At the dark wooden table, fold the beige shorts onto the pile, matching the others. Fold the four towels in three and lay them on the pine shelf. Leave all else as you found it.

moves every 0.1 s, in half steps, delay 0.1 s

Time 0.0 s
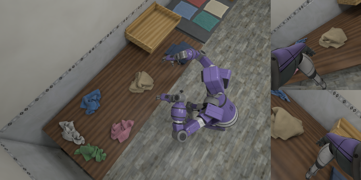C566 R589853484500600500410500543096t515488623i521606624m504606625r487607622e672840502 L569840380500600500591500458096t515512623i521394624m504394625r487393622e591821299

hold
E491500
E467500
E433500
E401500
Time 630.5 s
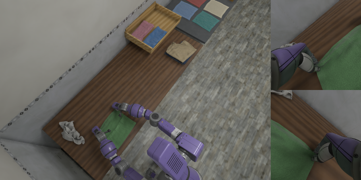C566 R459890372501600499415501553001t515536626i520552626m504552626r487547622e545824331 L420890318501600499572499430000t514465626i520450626m503450626r487452621e480836241

Lt505462482
Rm501489494 Li498521490
hold
Ri497478490 Li498521490
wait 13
R500498500 L502496499
R502488499501500502500 L502486499
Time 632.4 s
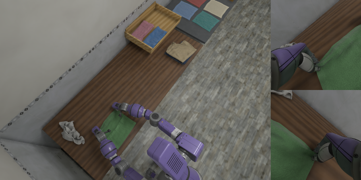C566 R459890372501600499415501553001t515537626i521552626m504552626r487547622e545824331 L420890318501600499572499430000t515464626i521449626m502451626r487452621e480836241

R502482499 L502480499503500500500
R502478499501500502500 L503476498504500502500
R505474496502500503500 L505476493502500503500
R509472493502500503500e533484532 L509474493502500503500
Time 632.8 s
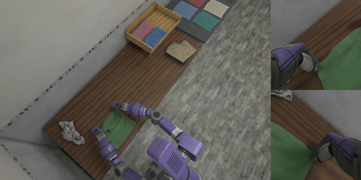C566 R459887372500600500415500553000t515537626i521552626m504552626r487547622e548823334 L420886318500600500572500430000t515464626i521449626m502451625r487452621e479837238

R512474493502500503500 L512476493502500503500e492510473
R511474491501500504500 L512474493502500503500
R509474493501500504500 L511474491502500503500
R509474493502500503500 L514474492504500502500
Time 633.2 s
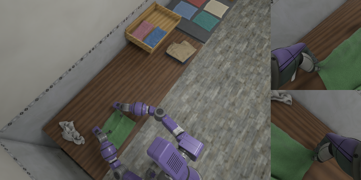C566 R461881371497600502415496553000t515537626i521552626m504552626r487547622e555820341 L423880316497600502572504431000t515464626i521449626m502451625r487452621e478840233

R514478489 L516478488
R519480485501500502500 L519478485501500502500
R520482484500500503500 L520482484501500502500
R520480484500500503500 L519482485502500503500
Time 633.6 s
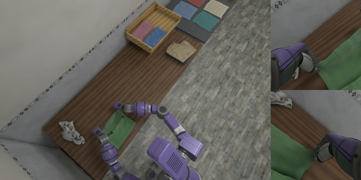C566 R464875368495600504415494553000t515537626i521552626m504552626r487547622e561819345 L426875314495600504572506431000t515464626i521449626m502451625r487452621e477842228

R520482484501500502500 L519482485
R520482484502500503500 L520482484501500502500
R525486483 L524486481
R525494480 L525494480
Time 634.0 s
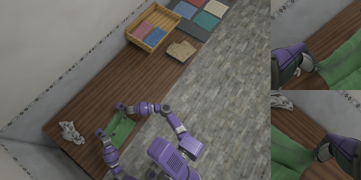C566 R468871365492600505416491553000t515537626i521553626m504552626r487547622e568818349 L430871310493600506572509431000t515464626i521449626m502451625r487452621e477845223

R525496480500500500500 L525496480503500500500
R525496480e526494510 L525498480
R525496480501500502500e526494510 L525496480
R525498480 L525496480
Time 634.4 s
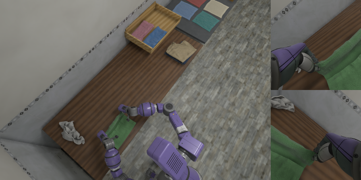C566 R474870360492600505416490553000t515537626i521553626m504552626r487547622e574817351 L436870306493599507572510431000t515464626i521449626m502451625r487452621e478848217

R527504479 L525502480500500500500
R525508480 L525510480
R525512480 L525512480
R525512480 L525512480
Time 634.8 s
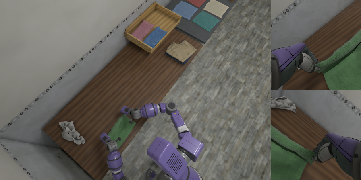C566 R480870356491599506416489553000t515537626i521553626m504552626r487547622e579818352 L442870301493599508572511431000t515464626i521449626m502451625r487452621e480851212

R526512482 L525512480e506508475
R525512480 L525512480e506506475
R520514484 L520514484
R519518485499500498500 L519518485
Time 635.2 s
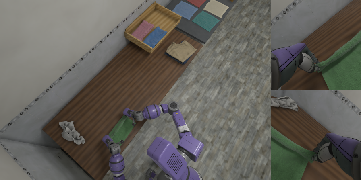C566 R486873351491599506416489553000t515537626i521553626m504552626r487547622e585820353 L448873296492599508572511431000t515464626i521449626m502451625r487452621e482854206

R517518486 L517518486499500498500
R517518486499500498500 L517518486
R517518486 L517518486497500500500
R516518488499500498500 L517518486
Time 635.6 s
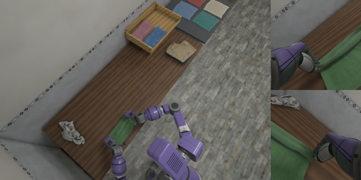C566 R489877348492600505416491553000t515537626i521553626m504552626r487547622e587821353 L451876294493599507572510431000t515464626i521449626m502451625r487452621e484856203

R514518489498500497500 L514518489498500497500
R513518490498500497500 L511518491496500495500
R511518491498500497500 L509518493496500495500
R509516493498500497500 L511518494498500497500
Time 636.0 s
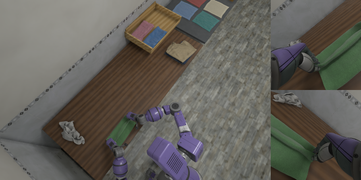C566 R493881346494600504416493553000t515537626i521553626m504552626r487547622e589823352 L455880291495600505572507431000t515464626i521449626m502451625r487452621e485857201

R509516493496500495500e498498501 L511518491498500497500
R509516493 L509516493498500497500
R506510495499500498500
L502502499
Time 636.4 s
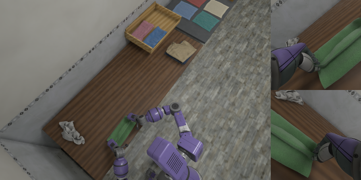C566 R495884344496600502415496553000t515537626i521552626m504552626r487547622e589823353 L457884289497600503572504431000t515464626i521449626m502451626r487452621e487859199

hold
L500500500
hold
R498500501
R497500502499500498500 L500500500499500498500
R495500504
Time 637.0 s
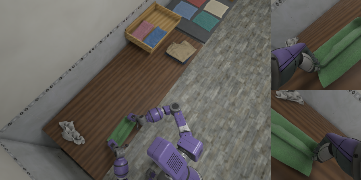C566 R495885344497600501415496553000t515537626i521552626m504552626r487547622e589823352 L457885289497600503572504431000t515464626i521449626m502451626r487452621e487859199

R495500504499500498500
R495500504 L500500500499500498500
hold
R498500501
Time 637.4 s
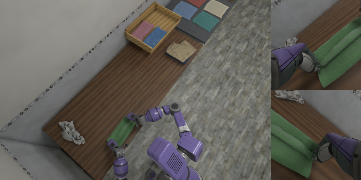C566 R494885345498600501415498553000t515537626i521552626m504552626r487547622e588823352 L457884289499600502572502431000t515464626i521449626m502451626r487452621e486858200

hold
hold
R500500500500500497500t504536483m500490494r500501500 Lt504463483i497521490m503510495r500500501
Rt502522491i499491496m500500498r499509501 Lt503477491i499508497m502501498r499491502
Rt500495498i500515501m500514500r498526502 Lt501505499i500486501m501481501r499479502
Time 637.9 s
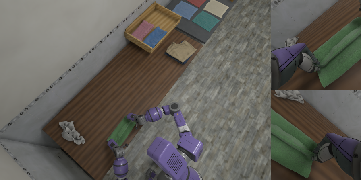C566 R494885345499600501415499553001t515537625i521553626m503553626r487549622e587823352 L457885289499600502572502431000t515464626i522449626m502450626r487451622e486858200

Rt500475499i500526500m501526500r499533501 Lt500524499i500469500m500468500r498465501
Rt500469499i499529498m500528499r501528499 L500500500499500498500t500529499i499468498m501473500r501476499
Rt500475500r502515498 Li499479498m502486499r502488498
Rt500490500i500509499 Lt500509499i499492499m501492499r502494498
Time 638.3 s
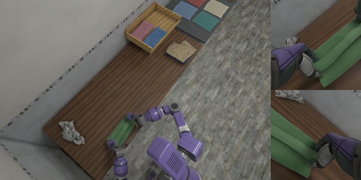C566 R494885345499600501415499553051t515514625i521579626m504580625r487581623e587823352 L457885289499600501572501431051t515486625i521420626m503421626r486420623e486858200

Rt500499500m500502500
R500500500499500498500 Lm500497500r500496500
hold
hold
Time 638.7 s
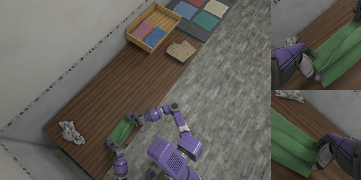C566 R494885345500600500415500553060t515509624i521585625m504584625r488584622e587823352 L457885289499600501572501431060t515491624i521415625m504416625r487415622e486858200

L498500501499500498500
hold
L500500500
hold
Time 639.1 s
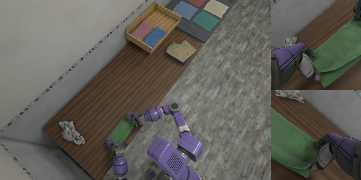C566 R494885345500600500415500553060t515509624i521585626m504584625r488584622e587823352 L457885289500600501572500431060t515491624i521415625m504416625r487415622e486858201

hold
R505500496 L505500496
R511498491 L511498491
R514498489 L513498490
R514498489 L513498490
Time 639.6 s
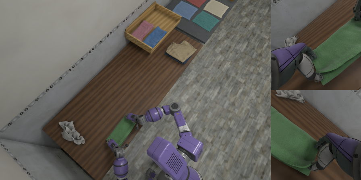C566 R496884343500600500415499553060t515509624i521585626m504584625r488584622e588823353 L459884288500600501572500431060t515491624i521415625m504416625r487415622e486858200

R513498490 L513498490
R513496490 L513496490
R511490489 L513490490498502501500
R511484489500498500500 L513484494
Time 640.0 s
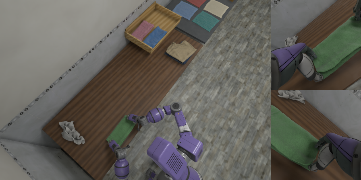C566 R499884341500600500415499553060t515509624i521584626m504584625r488584622e590823353 L461884286500600501572501431060t515491624i521415625m504416625r487415622e487859197

R511482489 L513482494501502502500
R510482487501498502500 L515482493
R510482487 L515482493
R510482487 L513482494500502500500
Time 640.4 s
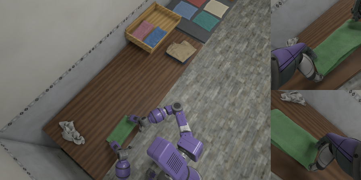C566 R501879338499600501415498552060t515509624i521584626m504584625r488584622e593821353 L465879284499600501571502430060t515491624i521415625m504416625r487415622e487859196

R507490492500498500500 L508488497
hold
R500500500
hold
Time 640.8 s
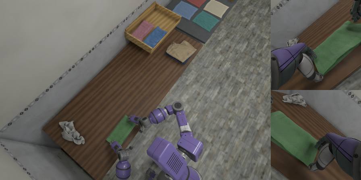C566 R502878337499600501414498551060t515509624i521584626m504584625r488584622e593821354 L466878284499600501571502429060t515491624i521415625m504416625r487415622e487858196

hold
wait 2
R498510478500498503500t500497500i500503500m500503500r500504500e494502499 L519510508501502502500t500503500i500497500m500497500r500497500
R497520457501494504500 L536520517504506502500
R498524448502494503500 L543524519505508503500e517512502
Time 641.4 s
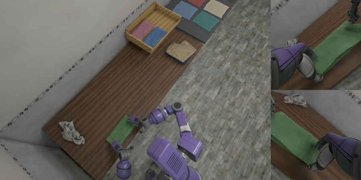C566 R502879334497600501414497550063t515508624i521586626m504586625r488586622e593821354 L469879285498600502570503428063t515492624i521414625m504415625r487414622e487859196

R498522453502494503500 L541522516502506503500
R501520472 L525520509501504502500
R501520489 L511520504
R502520499 L502522499
